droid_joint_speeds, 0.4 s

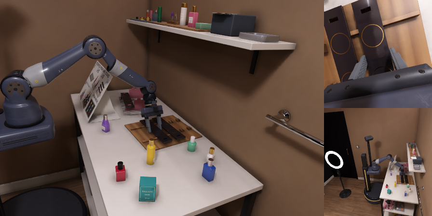R joints 16 68 56 -29 55 95, 624 -248 26, -2 -40 -91, -100 6 0, 56. Torso joints 499. Base. Camera 8 -1103 605, 56 73 -40, 81 -58 7

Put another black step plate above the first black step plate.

[-0.01, -0.14, 0.02, 0.02, 0.13, -0.06, 0.58, 0.000, 0.000, 0.000, 0.000]
